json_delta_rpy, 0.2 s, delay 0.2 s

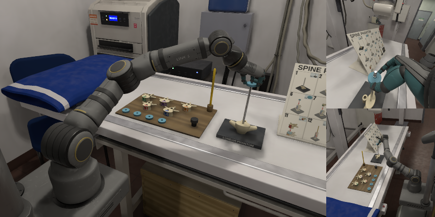R 548 -381 233, 57 0 -82, 0 -100 0, 20, tips 13 15 105, 12 57 105, 5 38 55. Base. Camera -239 -436 515, 78 41 -47, 47 -88 1

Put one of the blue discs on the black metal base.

{"arm": {"position": {"x": 0.1, "y": -0.2, "z": -40.2}, "grip": 0.06}}
